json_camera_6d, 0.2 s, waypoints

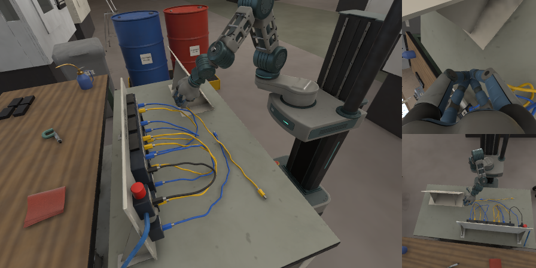R -103 -160 963, -46 38 80, 7 92 -39, 3, tips 0 -7 158, 13 0 160, 0 15 160, -9 0 159. Base. Camera 632, -6 -76 -65
{"arm": {"position": [-0.103, -0.160, 0.963], "rotation": [0.886, 0.127, 0.446, 0.066, 0.918, -0.392], "gripper": 0.003, "thumb": [0.000, -0.007, 0.158], "index": [0.013, 0.000, 0.160], "middle": [0.000, 0.015, 0.160], "ring": [-0.009, 0.000, 0.159]}, "base": [0.000, 0.000, 0.000]}

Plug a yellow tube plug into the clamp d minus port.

{"arm": {"position": [-0.150, -0.155, 0.956], "rotation": [0.848, 0.074, 0.525, 0.163, 0.907, -0.390], "gripper": 0.000, "thumb": [0.000, 0.020, 0.138], "index": [-0.031, 0.000, 0.125], "middle": [0.000, -0.028, 0.126], "ring": [0.031, 0.000, 0.126]}, "base": [0.000, 0.000, 0.000]}
